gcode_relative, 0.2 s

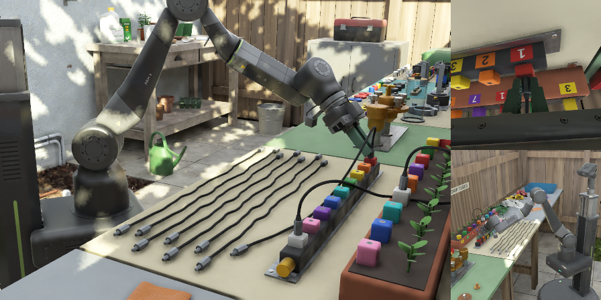R 633 -372 70, 33 -61 -72, 88 47 0, 12. Base. Camera -136 -1300 405, 38 88 -28, 92 -39 1

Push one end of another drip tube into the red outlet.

G91 G1 X-0.2 Y0.0 Z-0.9 A0.0 B0.0 C0.0 S23.9
